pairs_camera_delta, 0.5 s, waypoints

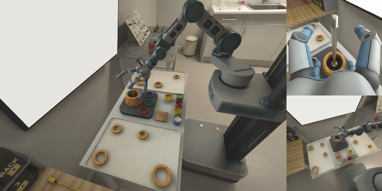R -80 -52 780, -67 74 -6, -14 -5 99, 155, tips 0 -87 158, 87 0 157, 0 87 157, -87 0 157. Base. Camera 632, -6 -74 -67

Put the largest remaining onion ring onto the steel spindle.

position x=+80 y=-88 z=+101 rotation rx=+1.2 ry=+14.3 rz=+12.8 grip=-4 thumb thumb_x=+0 thumb_y=+1 thumb_z=+0 index index_x=-2 index_y=+0 index_z=+1 middle middle_x=+0 middle_y=-3 middle_z=+1 ring ring_x=+2 ring_y=+0 ring_z=+1 | base forward=+0 left=+0 turn_left=+0.0
